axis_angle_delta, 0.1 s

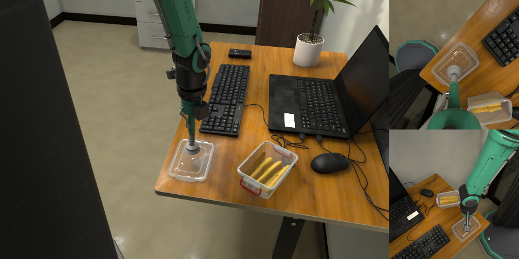R 165 -428 45, 0 1 -100, 8 -100 -1, 40. Camera -365 -88 636, 64 -42 -64, -55 -83 0

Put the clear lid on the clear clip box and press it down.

position: 0.0 0.0 0.0
